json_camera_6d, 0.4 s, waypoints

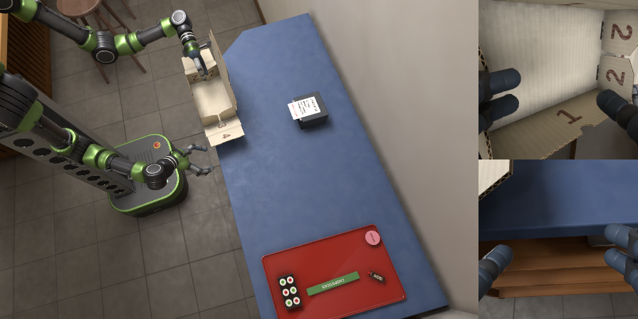R -134 0 1193, 82 0 57, 27 88 -40, 76, tips 0 -47 145, 12 46 147, -12 46 147. L -151 -361 1262, 36 79 50, 12 50 -86, 60, tips 0 39 138, 12 -37 139, -12 -39 139. Base. Camera 1137, -9 -34 -93
{"right": {"position": [-0.134, 0.000, 1.193], "rotation": [0.502, -0.480, -0.720, 0.270, 0.877, -0.396], "gripper": 0.076, "thumb": [0.000, -0.047, 0.145], "index": [0.012, 0.046, 0.147], "middle": [-0.012, 0.046, 0.147]}, "left": {"position": [-0.151, -0.361, 1.262], "rotation": [0.926, -0.367, -0.084, 0.119, 0.495, -0.861], "gripper": 0.060, "thumb": [0.000, 0.039, 0.138], "index": [0.012, -0.037, 0.139], "middle": [-0.012, -0.039, 0.139]}, "base": [0.000, 0.000, 0.000]}

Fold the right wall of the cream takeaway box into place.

{"right": {"position": [-0.098, -0.034, 1.178], "rotation": [0.513, -0.484, -0.709, 0.307, 0.875, -0.375], "gripper": 0.076, "thumb": [0.000, -0.047, 0.146], "index": [0.012, 0.045, 0.147], "middle": [-0.012, 0.046, 0.147]}, "left": {"position": [-0.151, -0.354, 1.276], "rotation": [0.931, -0.361, -0.057, 0.124, 0.458, -0.880], "gripper": 0.076, "thumb": [0.000, 0.040, 0.138], "index": [0.012, -0.065, 0.139], "middle": [-0.012, -0.043, 0.139]}, "base": [0.000, 0.000, 0.000]}
